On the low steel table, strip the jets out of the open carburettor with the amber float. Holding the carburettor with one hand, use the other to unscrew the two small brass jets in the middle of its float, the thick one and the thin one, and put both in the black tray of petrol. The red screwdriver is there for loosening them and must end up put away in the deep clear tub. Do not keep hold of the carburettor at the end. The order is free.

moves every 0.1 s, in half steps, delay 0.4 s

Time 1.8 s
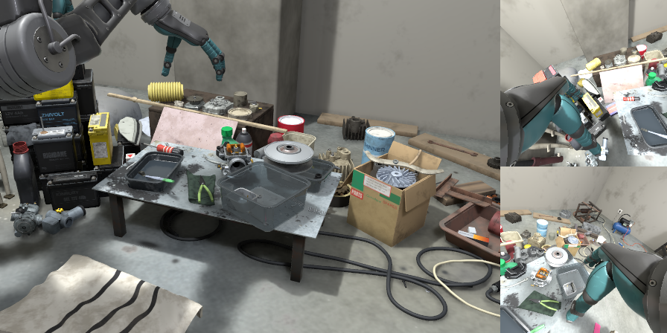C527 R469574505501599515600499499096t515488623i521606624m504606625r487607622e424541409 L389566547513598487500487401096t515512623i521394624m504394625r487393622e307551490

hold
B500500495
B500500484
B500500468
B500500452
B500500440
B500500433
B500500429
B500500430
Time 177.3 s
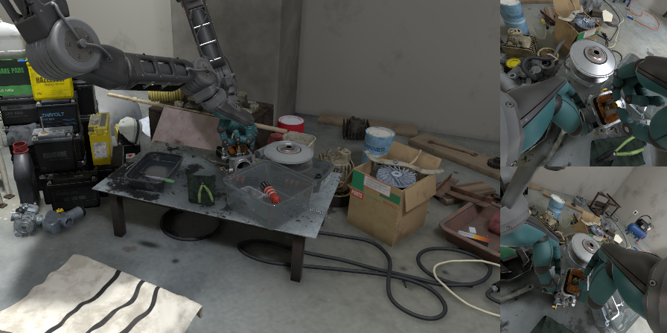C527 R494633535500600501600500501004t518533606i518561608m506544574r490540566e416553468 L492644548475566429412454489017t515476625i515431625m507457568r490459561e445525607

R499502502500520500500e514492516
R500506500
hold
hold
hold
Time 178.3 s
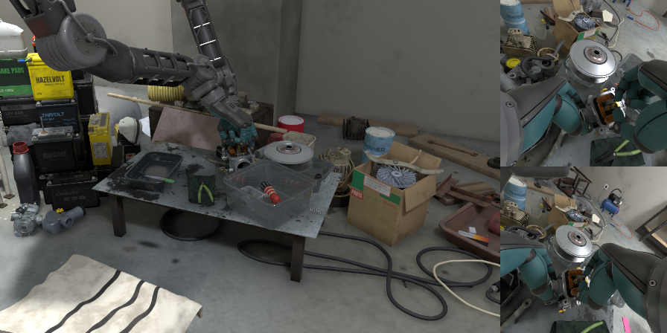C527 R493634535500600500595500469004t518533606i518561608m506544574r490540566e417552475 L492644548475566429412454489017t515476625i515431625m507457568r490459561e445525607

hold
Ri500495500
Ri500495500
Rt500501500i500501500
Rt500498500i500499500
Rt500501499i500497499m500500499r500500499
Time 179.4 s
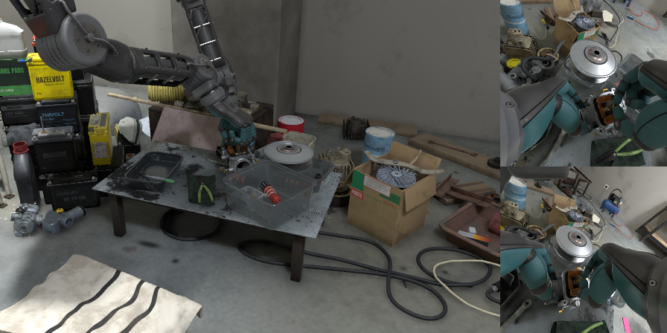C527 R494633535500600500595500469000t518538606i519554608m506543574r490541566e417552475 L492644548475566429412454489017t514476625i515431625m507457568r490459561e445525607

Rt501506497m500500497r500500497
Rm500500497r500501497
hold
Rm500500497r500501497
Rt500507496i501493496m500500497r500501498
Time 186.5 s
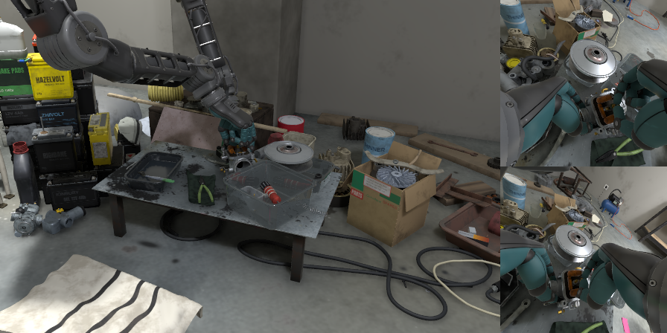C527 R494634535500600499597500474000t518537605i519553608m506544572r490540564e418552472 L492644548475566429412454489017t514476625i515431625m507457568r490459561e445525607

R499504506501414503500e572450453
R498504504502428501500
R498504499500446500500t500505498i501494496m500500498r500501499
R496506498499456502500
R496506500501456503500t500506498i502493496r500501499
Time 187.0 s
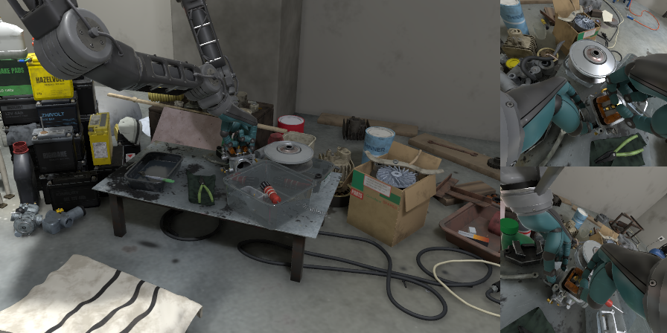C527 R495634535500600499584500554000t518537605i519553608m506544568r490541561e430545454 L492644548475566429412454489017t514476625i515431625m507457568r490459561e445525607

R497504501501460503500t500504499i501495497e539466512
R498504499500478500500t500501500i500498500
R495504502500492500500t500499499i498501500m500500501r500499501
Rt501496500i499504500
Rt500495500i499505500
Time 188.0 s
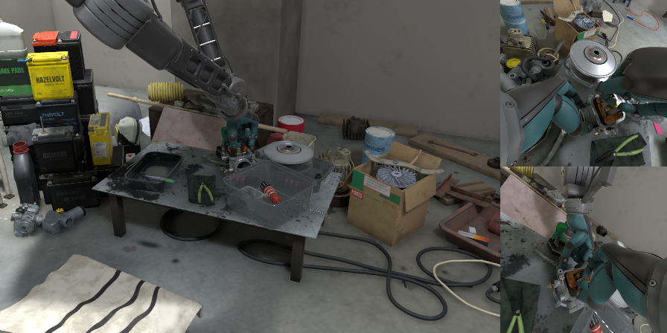C527 R495634536500600500544500590002t518533605i519557608m507544567r490541560e444533454 L492644548475566429412454489017t514476625i515431625m507457568r490459561e445525607

R497500501500534500500m500500505r500499503
R497500501500540500500t499499500r500500502
R499500502500542500500
R499500502500552500500
R499500502501566498500
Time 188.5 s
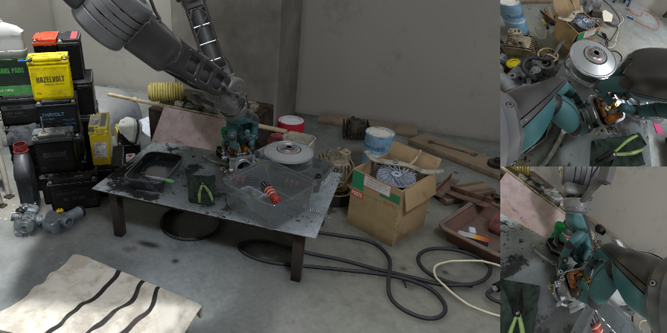C527 R495634535500600500553500585004t518534606i518561608m507545571r490540564e441536452 L492644548475566429412454489017t515476625i515431625m507457568r490459561e445525607

R498500499499578497500e430548537
R496500500499588497500
R497498501499596497500
R496498503500598500500e465516588
R496498503500588500500e493498581
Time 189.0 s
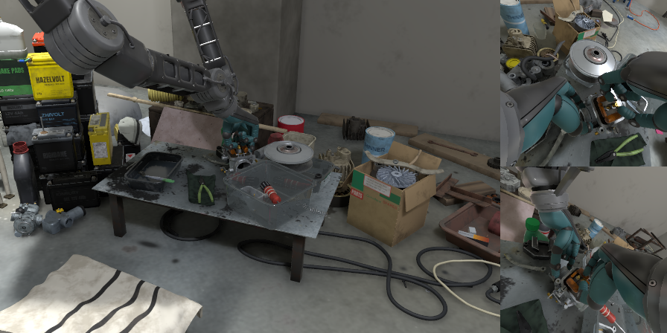C527 R495634535499600500587500550005t517533606i518561608m507544574r490540566e425548457 L492644548475566429412454489017t515476625i515431625m507457568r490459561e445525607

R498498504498554499500
hold
R499500497498502499500
Rt500505500i500495500
hold
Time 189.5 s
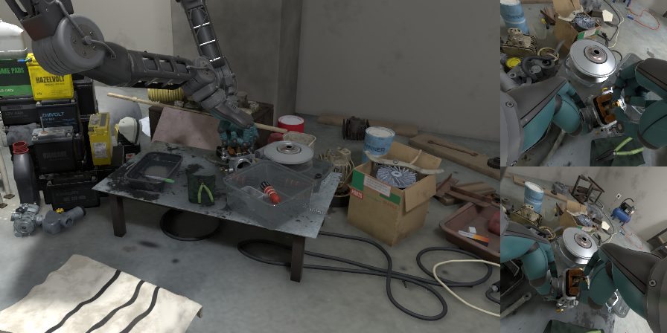C527 R494634535499600501596501471005t517533606i518561608m507544574r490540566e418552475 L492644548475566429412454489017t515476625i515431625m507457568r490459561e445525607

hold
Ri500495500
hold
Rt500501500i500498500
Rt501499499i501498499
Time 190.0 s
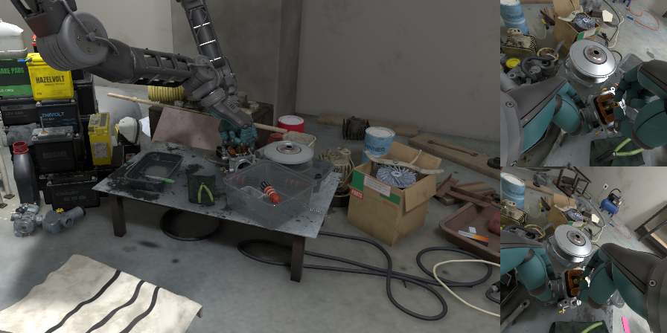C527 R494634535500600500595500468000t517537606i518557608m507544574r490540566e418552475 L492644548475566429412454489017t515476625i515431625m507457568r490459561e445525607

Rt501501498i501497498m500500498r500500499
R499502502500492500500t501503498i501495498m500500497r500500497
R501502503500456500500m500500497
R502502501500422500500m500500498e517498421
R502504496500406500500r500501499
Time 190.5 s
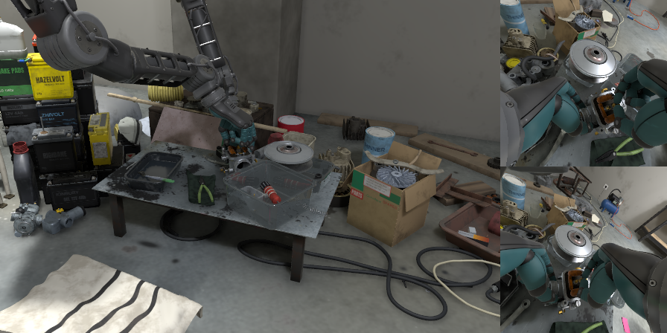C527 R494634535500600500595500469000t518537606i519554608m507544574r490540566e418552475 L492644548475566429412454489017t514476625i515431625m507457568r490459561e445525607

R502504496499404502500t500504499m500500498r500501499
R501504503499408502500i501495497r500501498
R499502506502414501500e570450452
R498504504502428501500t500506498i501493496m500500498r500500498
R500504500502444501500
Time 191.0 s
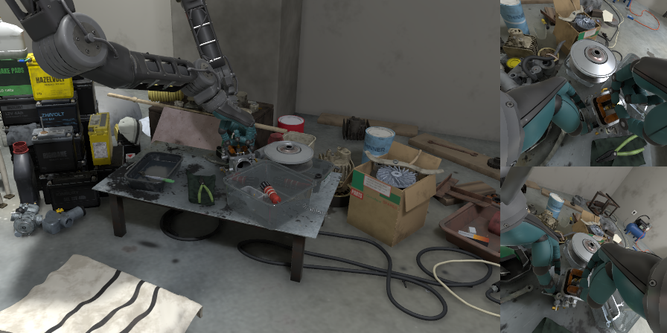C527 R495634535500600499597500523000t518537605i519554608m507544570r490541562e423549459 L492644548475566429412454489017t514476625i515431625m507457568r490459561e445525607

R498504499501454503500t500507497i501492495m500500498r500500498
R498504499499458502500e550458507
R497504501500462500500t500506497i501494496m500500499e534470512
R496502503500476500500t500502499i500498499m500500501r500500501
Rt500499500i500501500m500500501
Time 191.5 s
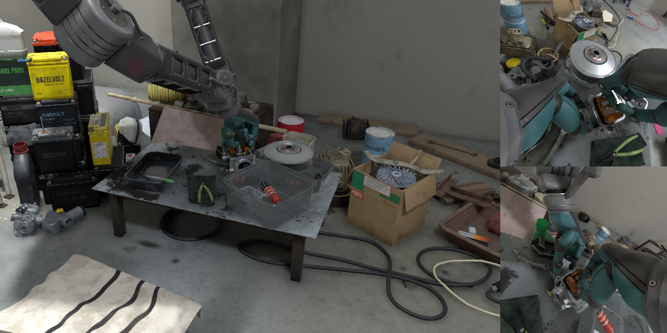C527 R495634536500600500563500578000t518538606i519554608m507544567r490541560e440537452 L492644548475566429412454489017t515476625i515431625m507457568r490459561e445525607

Rt500496500i500504500
Rt500494502i499505500
Rt500497500
Ri499504500m500500503r500499502
Rt500501500m500499504r500499504
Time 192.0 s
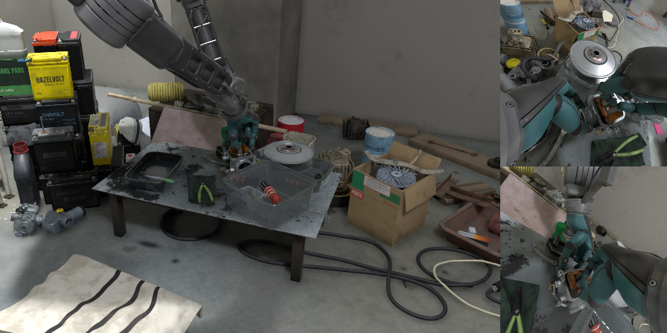C527 R495634536501600500544500590000t518537605i519554608m507544567r490541560e444533454 L492644548475566429412454489017t515476625i515431625m507457568r490459561e445525607

Rr500499505
Rt500500501m499499503
Rm499500502r500500502
Rm500500502r500500501
Rm500501502
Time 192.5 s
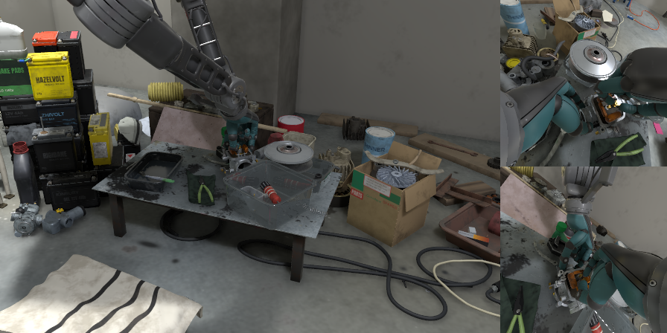C527 R495634535500600500544500590004t518534606i518561608m507543571r490540563e444533454 L492644548475566429412454489017t515476625i515431625m507457568r490459561e445525607

R500500500500504500500
R500500500500518500500
R497500501500534500500
R497500501500540500500
R497500501500542500500
R499500502501548498500
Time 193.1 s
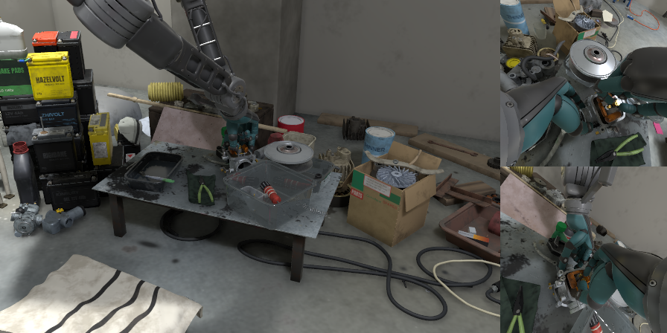C527 R495634535500600500547500588004t518533607i518561608m506543574r490540566e443534453 L492644548475566429412454489017t515476625i515431625m507457568r490459561e445525607

R501498503501564498500
R500498500501578498500e431550535
R498498499500588500500
R498498499498594499500
R497498501498598499500e464518587
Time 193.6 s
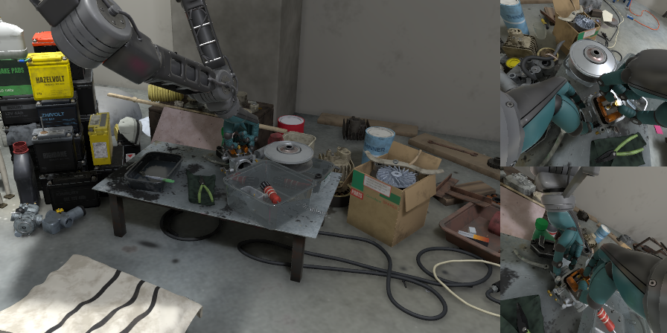C527 R495634535500600500578500563004t518533607i518561608m506544574r490540566e429545454 L492644548475566429412454489017t515476625i515431625m507457568r490459561e445525607

R498498504499592497500e490500584
R498496504499558497500
hold
hold
hold
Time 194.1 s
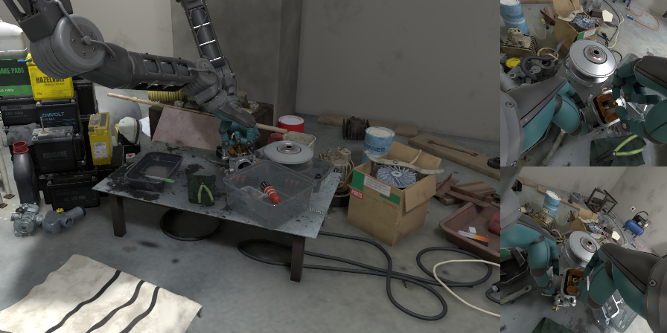C527 R494634535499600501599501485004t518533607i518561608m506544574r490540566e418552472 L492644548475566429412454489017t515476625i515431625m507457568r490459561e445525607

hold
hold
hold
hold
R500502500
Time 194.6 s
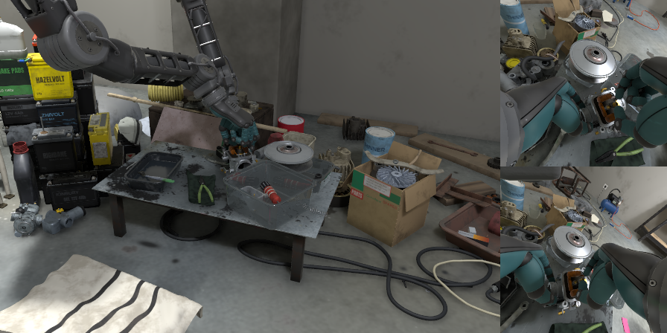C527 R494633534500600500595500468004t518533607i518561608m506544574r490540566e418552475 L492644548475566429412454489017t515476625i515431625m507457568r490459561e445525607

Rt500504500i501495500
R501502503
Ri501495500
R499500502i501495500
Ri500495500
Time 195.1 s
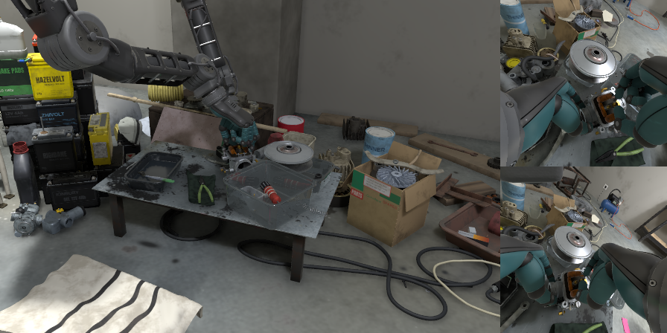C527 R494633535500600500595500468004t518534607i518561608m506544574r490540566e418551475 L492644548475566429412454489017t515476625i515431625m507457568r490459561e445525607

Rt499502499i500495499
Rt500501500i500499500
Rt500503497i501496497m500500499
Rt501507495i502492495m500500497r500500497
Rt501511493i502489493
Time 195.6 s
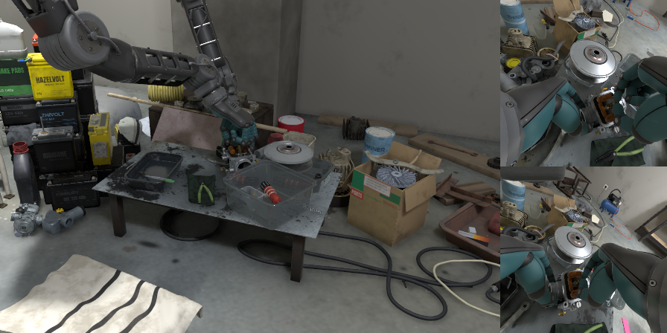C527 R495633535500600500595500468000t518537607i519553609m506544574r490540566e418551475 L492644548475566429412454489017t515476625i515431625m507457568r490459561e445525607

Rm500500497r500500497
R499500502500494500500m500500497r500500497
R502500501500462500500m500500497
R502502501500426500500m500500497r500500497
R502502496499406502500m500500497r500501497e530488412
